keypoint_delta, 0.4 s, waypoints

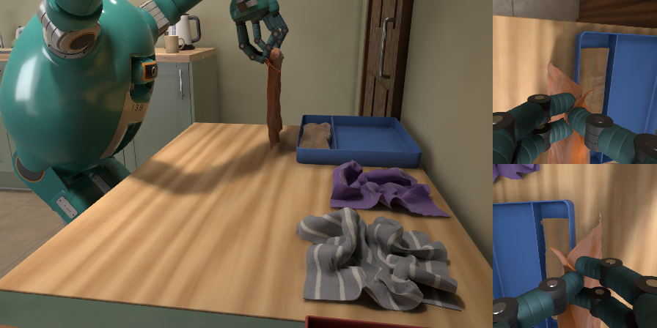R 43 75 1001, 32 94 -6, -93 33 15, 0, tips 0 -2 141, 12 9 146, -12 -1 142. L 82 74 1231, 33 94 -6, 93 -33 -16, 0, tips 0 3 141, 12 -8 145, -12 -8 145. Base. Camera 318, 0 32 95, 100 1 0

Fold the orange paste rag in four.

R513484488504500500504500500t500520486i500476488m500488493 L515485493502498499502499499t500479487i500521489m500520489 B500500500
